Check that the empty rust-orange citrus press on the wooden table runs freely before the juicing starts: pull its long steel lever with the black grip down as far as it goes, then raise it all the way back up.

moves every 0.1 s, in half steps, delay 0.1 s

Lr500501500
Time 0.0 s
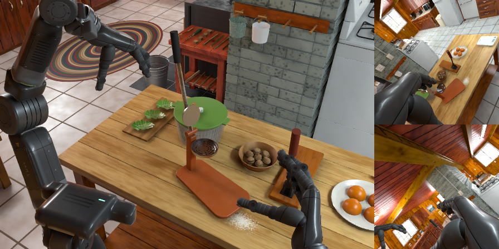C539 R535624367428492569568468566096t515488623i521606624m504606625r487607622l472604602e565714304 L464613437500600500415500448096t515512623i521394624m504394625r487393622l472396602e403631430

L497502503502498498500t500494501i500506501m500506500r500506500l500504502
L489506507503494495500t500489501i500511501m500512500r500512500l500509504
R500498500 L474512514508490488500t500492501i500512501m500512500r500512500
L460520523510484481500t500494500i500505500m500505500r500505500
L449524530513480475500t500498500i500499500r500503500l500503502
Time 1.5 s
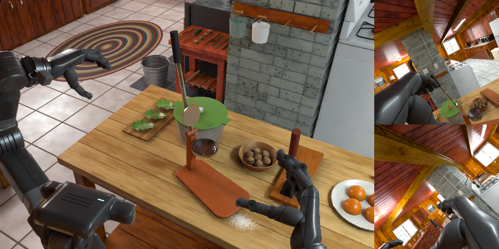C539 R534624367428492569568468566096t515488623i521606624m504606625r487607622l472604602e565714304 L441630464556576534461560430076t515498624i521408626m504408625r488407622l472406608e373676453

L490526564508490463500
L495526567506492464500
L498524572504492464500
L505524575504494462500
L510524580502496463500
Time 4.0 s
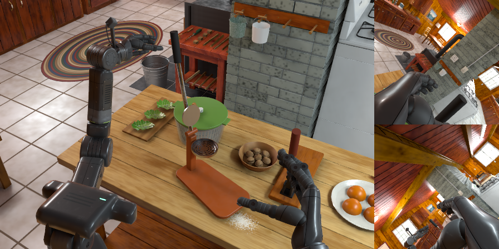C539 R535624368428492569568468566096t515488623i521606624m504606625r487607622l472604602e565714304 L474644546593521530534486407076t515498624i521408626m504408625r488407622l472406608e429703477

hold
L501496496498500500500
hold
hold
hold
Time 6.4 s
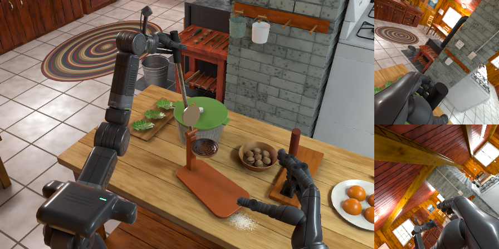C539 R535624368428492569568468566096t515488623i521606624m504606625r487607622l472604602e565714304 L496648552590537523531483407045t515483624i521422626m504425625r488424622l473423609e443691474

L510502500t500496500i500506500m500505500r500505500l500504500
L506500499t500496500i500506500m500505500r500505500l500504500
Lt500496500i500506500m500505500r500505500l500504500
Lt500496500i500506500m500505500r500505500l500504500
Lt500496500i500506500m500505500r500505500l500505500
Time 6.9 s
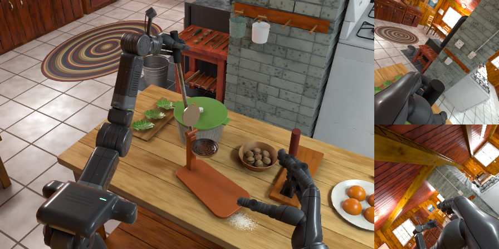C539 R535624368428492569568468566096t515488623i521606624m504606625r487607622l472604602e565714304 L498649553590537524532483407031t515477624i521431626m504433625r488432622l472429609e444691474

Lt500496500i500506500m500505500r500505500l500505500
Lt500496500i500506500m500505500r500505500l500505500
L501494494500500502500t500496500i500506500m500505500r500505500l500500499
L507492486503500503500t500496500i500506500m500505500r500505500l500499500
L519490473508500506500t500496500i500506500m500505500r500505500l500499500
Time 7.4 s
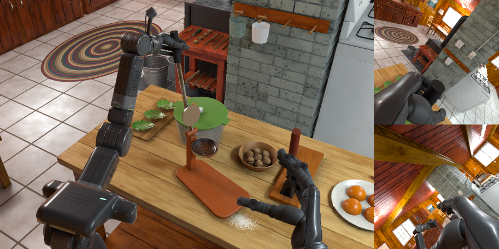C539 R535624368428492569568468566096t515488623i521606624m504606625r487607622l472604602e565714304 L498649552589538524532484406016t515471624i521440626m504440626r488440622l472431609e444690474

L531488458512500509500t500496500i500506500m500505500r500505500
L546486440518500514500t500495500i500501500m500505500r500501500l501501500
L560486421523500519500t499495500i500500499m500506500
L571490408528500522500t499495500e521526495
L576498403530500524500t500495500e520524496
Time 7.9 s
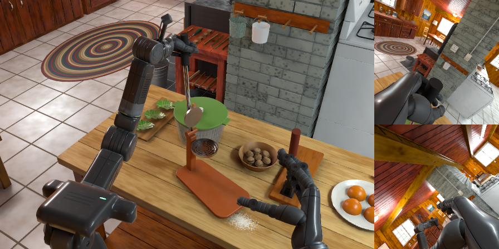C539 R535624368428492569568468566096t515488623i521606624m504606625r487607622l472604602e565714304 L510647539583545531533505406004t515464624i521442625m504448626r488441622l472429610e449695473

L578506402530500526500t500495500l500500499
L578516402530502526500t500495500r500500499
L578524402530502526500t500495500
L576532403530500526500t501495498i500503499m500502499r500502499
L575540405530500526500t502485493i499510496m500505497
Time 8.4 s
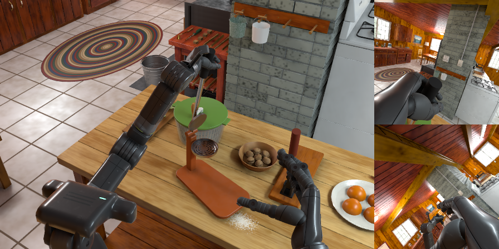C539 R535624368428492569568468566096t515488623i521606624m504606625r487607622l472604602e565714304 L528652516572553544528536411000t515458624i521442625m504449626r488441621l472428609e456701471

L572548410530500526500t503475487i499516494m500508496r500503499l501502500e528526488
L570556412531500528500t503475485i499516493m501509495r500504499e524526488
L567564415530500526500t502485493i500511496m501505498r500503499e526530486
L563572418530500526500t503481490i499515494m501506497r501503499l500502500e527534484
L560580423530500526500t503478487i499517493m500507496r501504499e523534484
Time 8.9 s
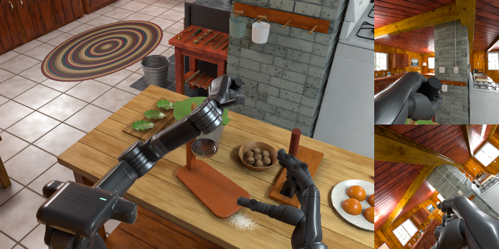C539 R535624368428492569568468566096t515488623i521606624m504606625r487607622l472604602e565713304 L544667497560554559517564425000t516451621i521443625m505452624r487442621l472428609e462708468

L557586426531500528500e521536485
L554594430531500528500i499518492e521538483
L549598436530500526500l501503500e520540481
L544604441530500526500t503480488e514542482
L539610446532500525500t503482489i495516493r500504499e511542483
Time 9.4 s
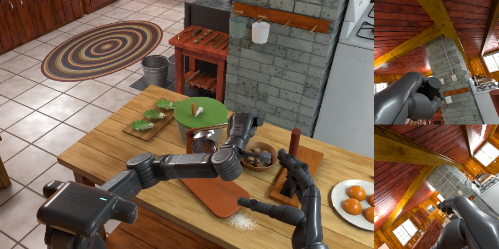C539 R535624368428492569568468566096t515488623i521606624m504606625r487607622l472604602e565714304 L558692481547548574498585447000t516447619i525445624m504454623r488444621l473429609e467717464

L533612454532500525500t503482490
L528612461530500526500t503483490i495516493
L521614466529500526500i497518492r500504498
L515608474528500522500e501536487
L510598481525500519500
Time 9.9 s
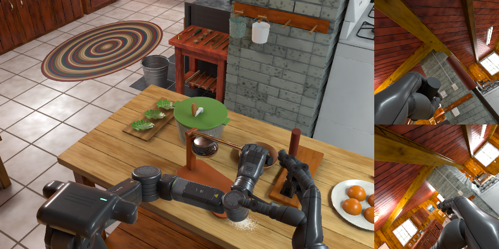C539 R535624368428492569568468566096t515488623i521606624m504606625r487607622l472604602e565714304 L564717475539537585479593469000t515447619i520443625m504454623r487444621l472429609e468727460

R498498498 L505582487520500516500t505483491
L502568489516500515500
L498554492513500511500
L499540494l500503500
L497528495505500503500i499520491
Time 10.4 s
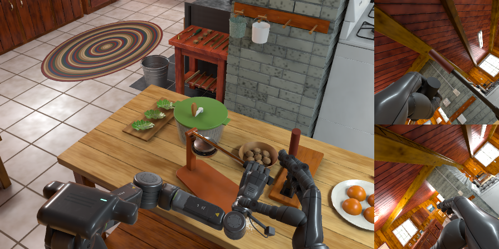C539 R535624367428492569568468566096t515488623i521606624m504606625r487607622l472604602e565714304 L564729474536531588471593479000t515447619i520443625m504454623r487444621l472429609e467732458

hold
L495510497502500502500m501505498r501503499
Li502522491
L495508497t505484490i502522490
hold
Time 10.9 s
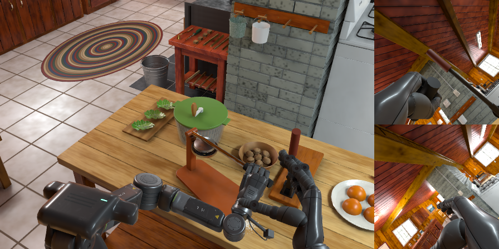C539 R535624367428492569568468566096t515488623i521606624m504606625r487607622l472604602e565714304 L564729474535531588470593479000t517447619i524443625m505454624r488444621l472429609e467732458

L497500497500500498500t503484491i496519491
L497488495497500497500i493516493m500505497l500504500
L495462497491500490500t503485492e503484503
L492436502484500485500i496518492e504474507
L485412507477500481500i501522490m500504498e504472509
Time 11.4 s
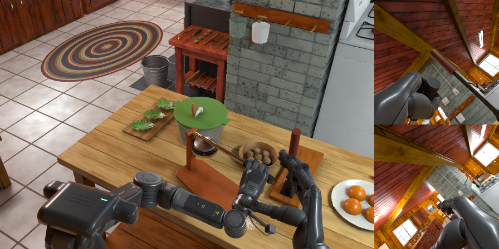C539 R536624367428492569568468566096t515488623i521606624m504606625r487607622l472604602e565713304 L564722474538535586476593473000t516447619i517441625m505455623r488444621l472430609e467729459

L480400513474500477500m500505497e503468512
L478394519471498474500i499522490e501464512
L473392525471498474500i494517492l500504499e501462512
L468396530471500474500e495464513
L463398535471500474500t505486492l501504499e491466514
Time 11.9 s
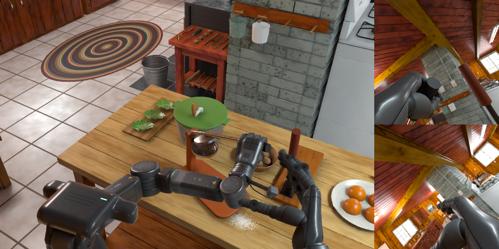C539 R535624368428492569568468566096t515488623i521606624m504606625r487607622l472604602e565714304 L559695480546547575494586450000t516446619i521443625m505456622r488445621l472430609e467719463

L458402540471500474500i499521490e489464515
L453404546471498474500m500503499
L450408550471498474500l501503500
L446414553471498474500
L441420558471498474500t505487493
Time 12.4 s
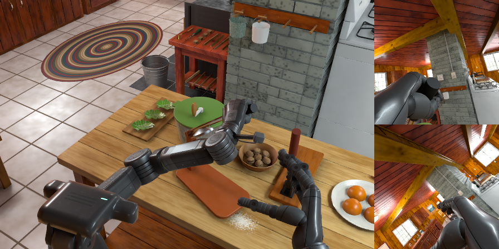C539 R535624368428492569568468566096t515488623i521606624m504606625r487607622l472604602e565713304 L549672493557554562512570429000t516446619i522444625m504456623r488445621l472430609e464711467

L438424563470498474500e475466516
L435430568470498474500
L432436571471498474500
L429444574471498474500
L429450576471498474500t506487493
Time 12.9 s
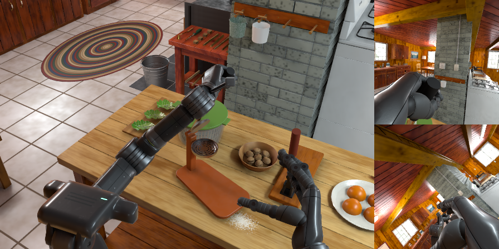C539 R535624368428492569568468566096t515488623i521606624m504606625r487607622l472604602e565713304 L534656510569554548524545414000t516446619i522444625m504456622r488445620l473430609e458703470

L424456579470498474500e470478511
L424464579470498474500m500504498e468476511
L422472581470498474500e466474512
L420480582470498474500e471480509
L422488579471498474500e473482508
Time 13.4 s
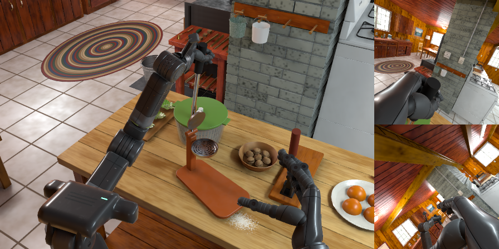C539 R535624368428492569568468566096t515488623i521606624m504606625r487607622l472604602e565713304 L516648532580549534530515406000t515446619i522445624m504456622r488445620l473430609e450696473

L427494574474498475500t507487493
L433500566475496479500l500503500
L443504556478496483500t508487493m501505497
L452506544482498486500
L460506532487498487500i497519491r500501500l500503499
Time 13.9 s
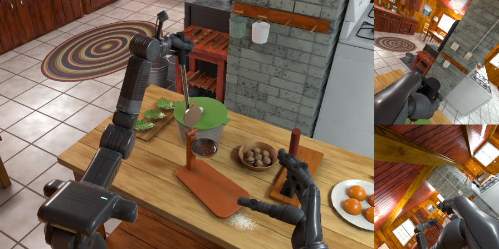C539 R535624368428492569568468566096t515488623i521606624m504606625r487607622l472604602e565714304 L502648549588541525531491405000t515446619i522445624m503456622r488445620l472430609e445692474

L472504521490498490500
L480502511l500503499
L486500501495498497500r500502499
L491498496498496498500
L491498496l500503500
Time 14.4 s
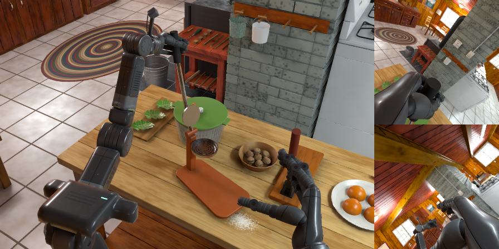C539 R535624368428492569568468566096t515488623i521606624m504606625r487607622l472604602e565714304 L499649552590538523531485406000t515447619i524447624m504457622r488446620l472431609e444691474

Lt508487493i495518491r500501500
hold
Lt505492496i496512495m501502499l500502500
L488496494t501498499i499502499m500501500r500500499l500501500
L487496495t500501500i501500500m500499500r500499500l500499500
L484494493t500501500i501500499m499498500r500498500l500498500
L484494493t500502500i500500499m499497500r500498500l500497500
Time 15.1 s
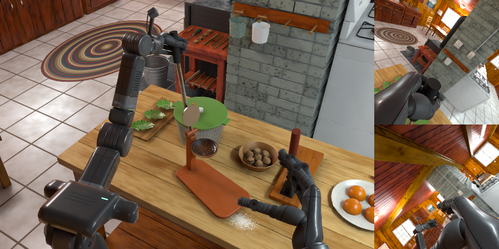C539 R535624368428492569568468566096t515488623i521606624m504606625r487607622l472604602e565713304 L499649552589538524531485406000t516448619i525444625m503456622r488444620l473429609e444691474

L482492494t500503500i500499499m499497500r500497500l500497500
L482492494t500513503i500493500m499489501r500493500l500494500
L480492494t499526505i499487501m499477502r500487501l500491500
L478490495t499537504i500483501m501470502r500481500l500485500
L480490492t500529502i498481501r500478499l501486499
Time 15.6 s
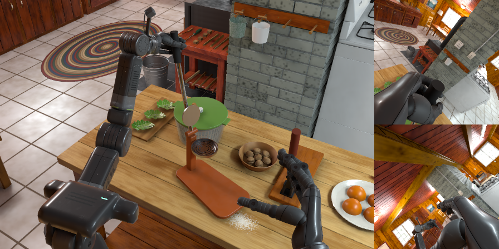C539 R535624368428492569567468566096t515488623i521606624m504606625r487607622l472604602e565713304 L495648552589538524532484406024t515471623i524431625m502433624r487429622l472417609e443691474

L484490491t500521501i497480500m502482501r501484500l501487497
L482490492t500515500i497481500m501485500r500484500l500489496
L473486490t500516501i498482500m501484501r500485500l499488495
L460480487t500517500i499483499m500483500r500484500l499491495
L447474481t500515499i500488499m500484500r500487500
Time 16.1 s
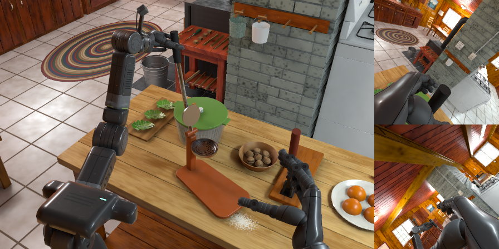C539 R536624368428492569568468566096t515488623i521606624m504606625r487607622l472604602e565714304 L489645550589538524532484406086t515503625i521401626m504404626r487401621l472398604e440690475

L436470480t500509498
L432468479
L432468479i500499500
L440470479e467482501
L447474481
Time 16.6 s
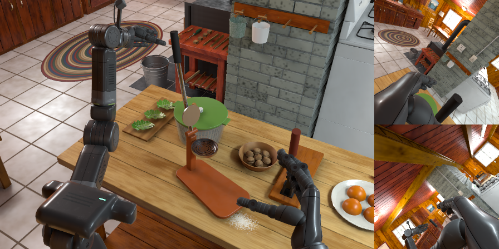C539 R535624368428492569568468566096t515488623i521606624m504606625r487607622l472604602e565714304 L472638545589538524532484407096t515512623i521395624m504394625r487393622l473399604e433687475

L462480486
L475488489
L488492492
L495494495
hold
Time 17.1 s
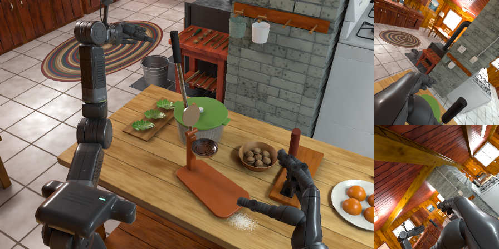C539 R535624368428492569568468566096t515488623i521606624m504606625r487607622l472604602e565714304 L467636544589538524532484406096t515512623i521394624m504394625r487393622l473399604e430685475

hold
hold
hold
hold
hold
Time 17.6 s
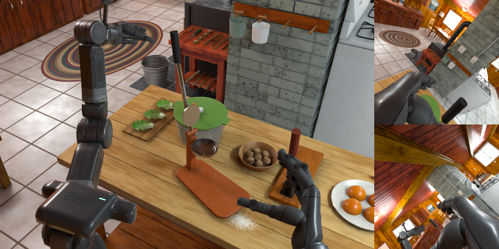C539 R535624368428492569568468566096t515488623i521606624m504606625r487607622l472604602e565714304 L467636544589538524532484407096t515512623i521394624m504394625r487393622l473399604e430685475

hold
hold
hold
hold
hold
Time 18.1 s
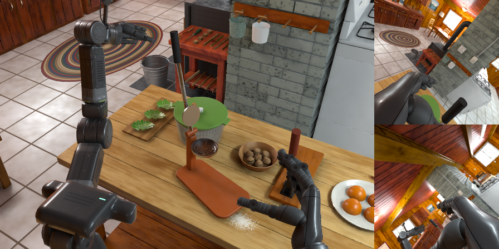C539 R535624368428492569568468566096t515488623i521606624m504606625r487607622l472604602e565714304 L467636544589538524532484407096t515512623i521394624m504394625r487393622l473399604e430685475

done
